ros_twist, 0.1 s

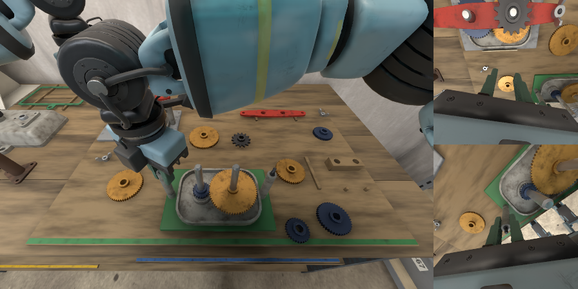R 388 104 113, -2 0 -100, -50 -87 1, 16. L 539 233 162, -1 0 -100, -26 -96 0, 34. Base. Head 0 49. Camera 220 0 395, 66 0 -75, 0 -100 0

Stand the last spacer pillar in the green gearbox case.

right_twist: {linear: {x: 0.000, y: 0.000, z: -0.022}, angular: {x: 0.00, y: 0.00, z: 0.00}}
right_gripper: {position: 0.000}
left_twist: {linear: {x: 0.000, y: 0.000, z: 0.000}, angular: {x: 0.00, y: 0.00, z: 0.00}}
left_gripper: {position: 0.034}
cmd_vel: {linear: {x: 0.000, y: 0.000}, angular: {z: 0.00}}
head: {pan: 0.00, tilt: 0.00}
